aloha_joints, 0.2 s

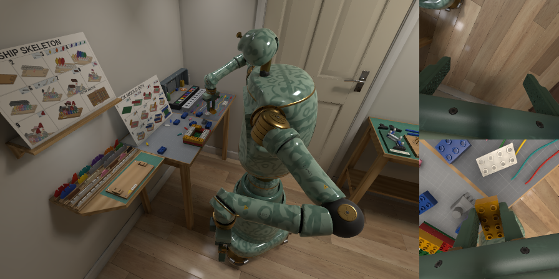R joints 17 96 -32 123 103 -79 -76, 340 -438 91, 0 -1 -100, -76 -66 0, 31. L joints -62 54 55 135 100 -101 45, 215 470 84, 0 0 -100, 0 100 0, 110. Torso joints 281. Base. Camera 227 824 792, 8 -79 -61, -100 -10 0
[-1.078, 0.946, 0.968, 2.349, 1.753, -1.771, 0.777, 1.00, 0.302, 1.670, -0.557, 2.144, 1.799, -1.373, -1.323, 0.28, 0.281, 0.000, 0.000, 0.000]

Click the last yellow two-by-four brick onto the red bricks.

[-1.080, 0.945, 0.975, 2.351, 1.758, -1.773, 0.777, 1.00, 0.384, 1.403, -0.490, 2.235, 1.813, -1.757, -1.256, 0.00, 0.279, 0.000, 0.000, 0.000]
